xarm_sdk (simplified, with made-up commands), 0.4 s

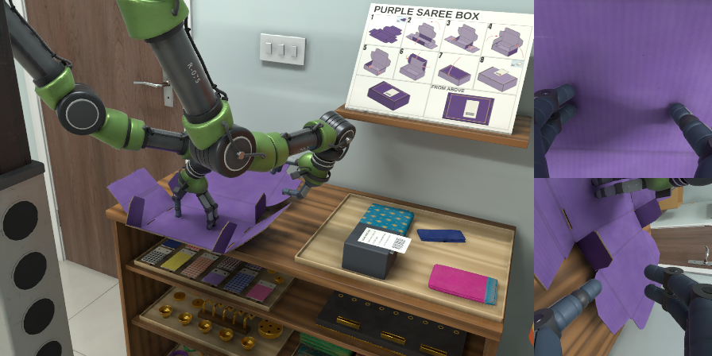R 582 -246 151, 17 83 -53, 11 51 85, 44, tips 0 -31 145, 12 30 147, -12 30 147. L 485 -20 18, 0 -1 -100, 5 100 -1, 100, tips 0 59 145, 12 -58 147, -12 -58 146. Base. Camera -563 -772 715, 82 41 -41, 46 -89 3
right.set_servo_cartesian([581.7, -245.8, 150.8, 121.7, -0.2, 168.0])
right.set_gripper_position(299)
right.move_thumb(0.0, -31.3, 145.1)
right.move_index(11.5, 30.4, 146.6)
right.move_middle(-11.5, 30.0, 146.6)
left.set_servo_cartesian([485.4, -19.7, 18.2, -179.4, 0.1, 177.3])
left.set_gripper_position(673)
left.move_thumb(0.0, 58.9, 145.3)
left.move_index(11.5, -58.1, 146.6)
left.move_middle(-11.5, -58.0, 146.5)
base.move(0.0, 0.0, 0.0)

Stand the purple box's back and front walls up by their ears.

right.set_servo_cartesian([638.8, -168.5, 116.2, 118.6, 0.1, 162.5])
right.set_gripper_position(302)
right.move_thumb(0.0, -31.4, 145.1)
right.move_index(11.5, 30.7, 146.7)
right.move_middle(-11.5, 30.3, 146.7)
left.set_servo_cartesian([482.7, -18.3, 8.4, -179.9, 0.1, 177.1])
left.set_gripper_position(679)
left.move_thumb(0.0, 58.9, 146.5)
left.move_index(11.5, -60.3, 146.5)
left.move_middle(-11.5, -57.6, 146.6)
base.move(0.0, -0.1, 0.0)
